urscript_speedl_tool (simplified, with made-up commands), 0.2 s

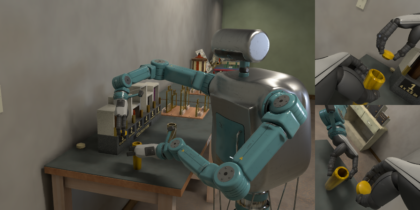R -143 460 1346, 0 100 -1, -4 -1 -100, 30, tips 16 23 124, 22 69 125, 4 69 126. L -79 532 1317, -34 37 86, 93 0 37, 34, tips 16 -21 125, 21 -71 125, 4 -71 124. Base. Camera 612, 0 25 97, 100 -1 0

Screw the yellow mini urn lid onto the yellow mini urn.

right: speedl(in_tool([0.017, 0.004, -0.006, 0.00, 0.00, -0.73]), a=5)
right: rq_move(214)
right: set_thumb([0.000, 0.000, 0.000])
right: set_index([0.000, 0.000, 0.000])
right: set_middle([0.000, 0.000, 0.000])
left: speedl(in_tool([0.000, 0.000, 0.000, 0.00, 0.00, 0.00]), a=5)
left: rq_move(203)
left: set_thumb([0.000, 0.000, 0.000])
left: set_index([0.000, 0.000, 0.000])
left: set_middle([0.000, 0.000, 0.000])
set_base([0.000, 0.000, 0.00])
